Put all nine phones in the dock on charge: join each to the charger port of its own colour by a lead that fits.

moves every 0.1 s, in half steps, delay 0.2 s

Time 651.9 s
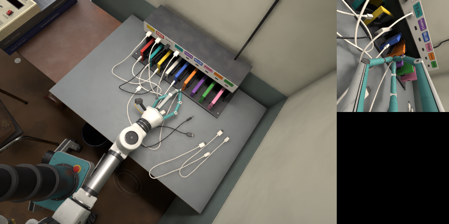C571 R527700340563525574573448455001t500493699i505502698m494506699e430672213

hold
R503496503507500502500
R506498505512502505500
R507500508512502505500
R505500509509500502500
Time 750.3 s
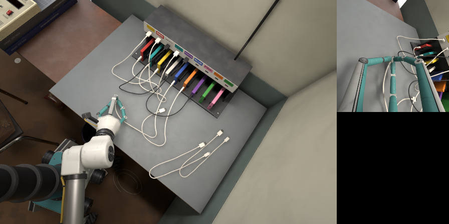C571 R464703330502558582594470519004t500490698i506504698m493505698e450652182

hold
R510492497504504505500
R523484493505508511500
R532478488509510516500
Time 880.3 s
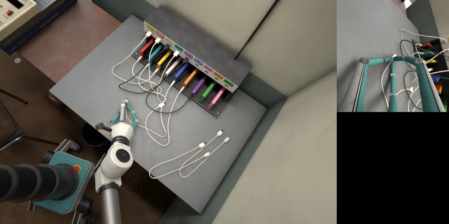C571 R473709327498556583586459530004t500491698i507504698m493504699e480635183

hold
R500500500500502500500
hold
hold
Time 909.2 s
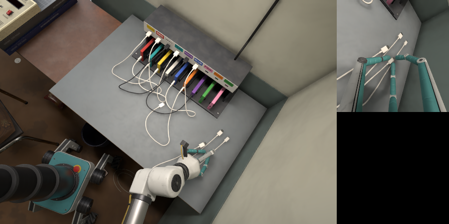C571 R556708278562571535573465442018t500485700i513508699m487508700e466639175

R493492506
R494486500
R485478490507500504500
R475472478515500508500t500503500i498499500m502498500
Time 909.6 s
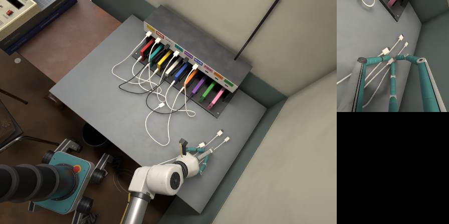C571 R555707279562571535573465442018t500485700i513508699m487508700e466640176

R464466469522500512500t500505499i495497499m506496498
R460462464525500514500t500502500i498499500m502498500e462454442
R463464467523500514500
R469470474518500511500
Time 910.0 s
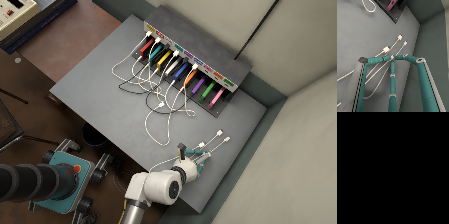C571 R551702275558570542575475439009t500489699i510506699m491505699e461635169

R481482485512500507500
R490490493
hold
hold
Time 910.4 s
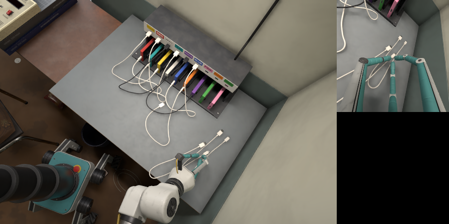C571 R547699272554569548576483437011t500488700i511506699m490506700e457630164

hold
R505510503t500501500m501500500
R512524507501500502500t500505498i494497498m507496497
R517536508t500501500i499499500m501500500
R519538509
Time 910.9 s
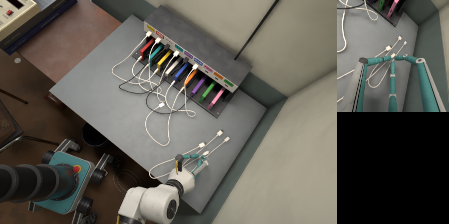C571 R547699272554569548576484437011t500488700i511506699m490506700e457630164

R514534506
R510528505
R504520501
R503510497500502500500
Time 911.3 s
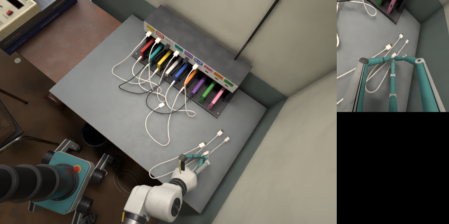C571 R550706273554569548576485437008t500489700i509505699m491505700e458634167

R505504490
R508500485
R513498480
R514498477m498501500
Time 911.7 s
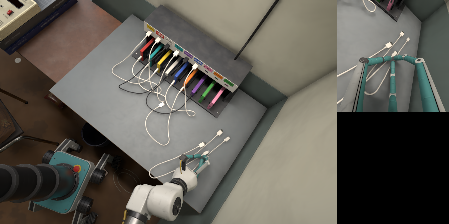C571 R551708273554569548576485437008t500489700i509505699m492505699e458635168

R511498480e514478490
R506496486e512480490
R500488494m498501501e510482491
R493480498
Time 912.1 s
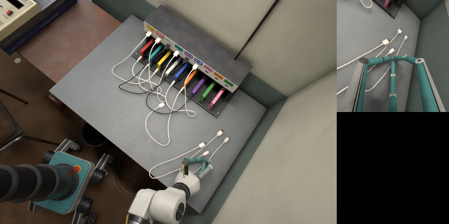C571 R553708269554569548576485436008t500489700i509505699m492505699e458633166

R483470507
R472464512m501499500
R465460516
R463460517
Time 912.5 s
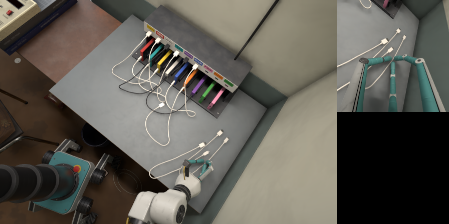C571 R552705269554569548576485436009t500489700i509505699m490506700e458630164

R473470514
R484482509
hold
hold
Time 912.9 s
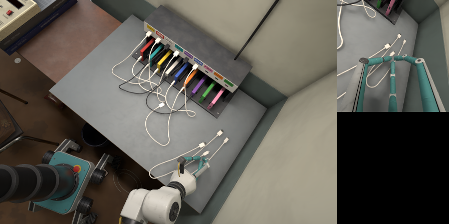C571 R547699271554569548576485436008t500489700i509505699m491505700e457630163

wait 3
R497498503
hold
hold
R507500508
R517504516502498499500
R528510525
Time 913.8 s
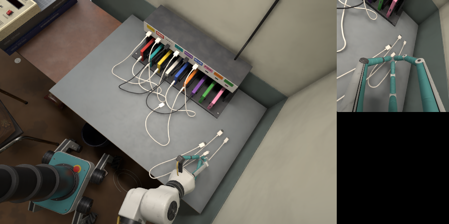C571 R547699271554569548576485436008t500489700i509505699m491505700e457630163

R536516529
R536524529
R533532526e538514530
R522534519e528512525
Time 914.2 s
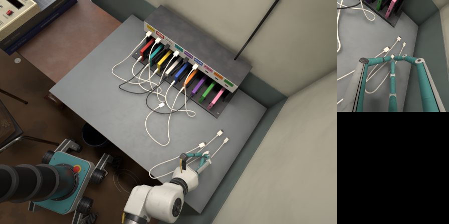C571 R551701275554569549576485437008t500489700i509505699m491505700e461632167

R512530511e516510518
R506522505e506510513
R501518502e502508508
R498512501e502506506
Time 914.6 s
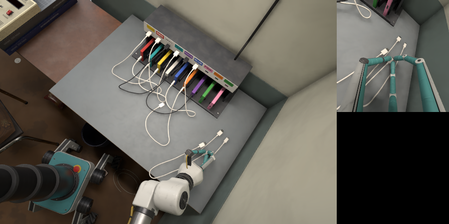C571 R555706277554569549576485437008t500489700i509505699m491505700e464634170

Rm496500501e503504503
hold
Rm492500502
Rm491500502
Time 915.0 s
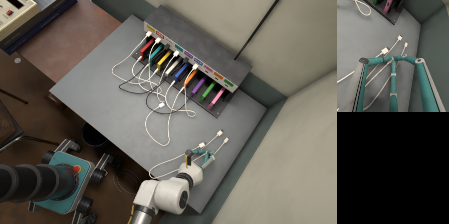C571 R555708278554568549576485437006t500489700i509505699m496506698e464635171

Rm490500503
Rm489500503
Rm488499504
R498502501t500498500i502502500m484501504
R499502502496500499500m483501504
R497502503493500498500t500498500m482501504
R495504506491500497500m482501504
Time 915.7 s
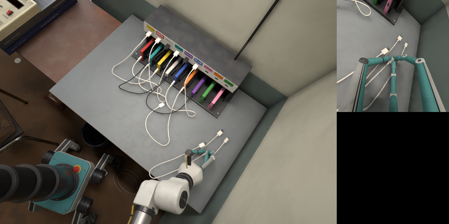C571 R556708278554568549576485437009t500487700i511506699m494506698e464635171

R493506506490500495500m481501504
R492508507486500489500m481500504
R492510507483500486500m481500504
R492510507484502482500m481500504
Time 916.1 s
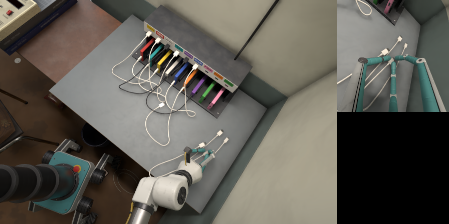C571 R555707279557569546576479438012t500487700i511507699m491507698e464637172

R491510505486502479500m480499504
R488512503491502478500
R487516500498502478500t500503500i498499500m491498503
R487516500499502484500t500505500i496497500m499497501
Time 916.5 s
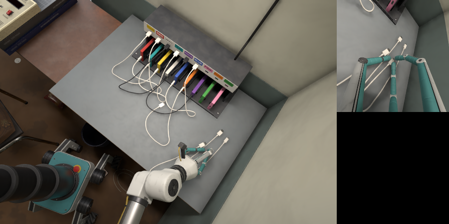C571 R555707279564565540572466440014t500486700i511507699m490508699e459644176

Rt500505500m501497501
R494508502501500496500t500505500i496498500m500495501
Rt500505500i496498500m500494501
Rt500505500i496498500m500495501
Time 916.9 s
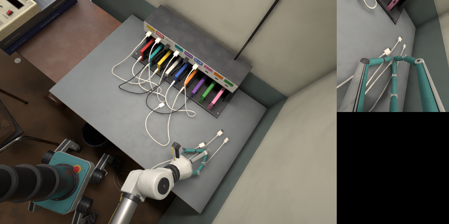C571 R554708279569560540569460439004t500493700i507504699m496508698e451649178

Ri495497500m500495501
Rm500494501
Rt500505498i493497497m501494499
Rt500511496i486493494m507490496
Rt500512496
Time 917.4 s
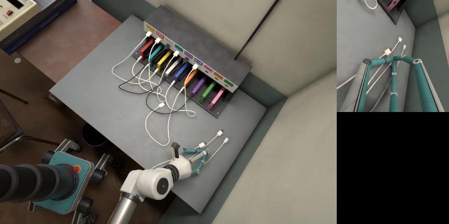C571 R554709279569560540569460439000t500497700i507502700m499506699e451650178

Rt500510496
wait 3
R500498500
R500492500
R500486500m507491496
R498480499i486494494
R498474499t500509497i487494495m506492497
